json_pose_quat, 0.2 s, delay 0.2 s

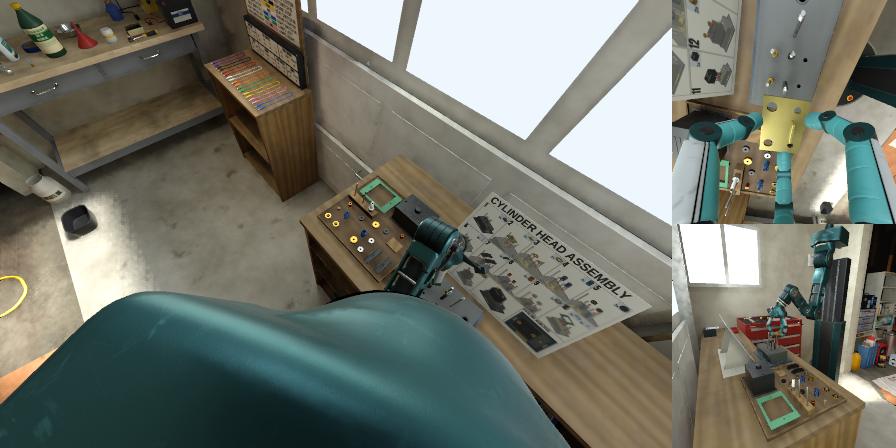R 443 -62 1047, 1 0 -100, -81 59 0, 54, tips 0 -36 152, 31 18 152, -29 17 152. Base. Head 30 59. Camera 88 34 1716, 44 25 -86, 50 -86 0
{"arm": {"position": [0.443, -0.062, 1.047], "rotation": [0.003, -0.452, 0.892, 0.000], "gripper": 0.054, "thumb": [0.000, -0.036, 0.152], "index": [0.031, 0.018, 0.152], "middle": [-0.029, 0.017, 0.152]}, "base": [0.000, 0.000, 0.000], "head": [0.527, 1.038]}

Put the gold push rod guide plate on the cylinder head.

{"arm": {"position": [0.413, -0.112, 1.045], "rotation": [-0.002, -0.455, 0.890, 0.000], "gripper": 0.040, "thumb": [0.000, -0.028, 0.150], "index": [0.024, 0.011, 0.150], "middle": [-0.023, 0.014, 0.150]}}
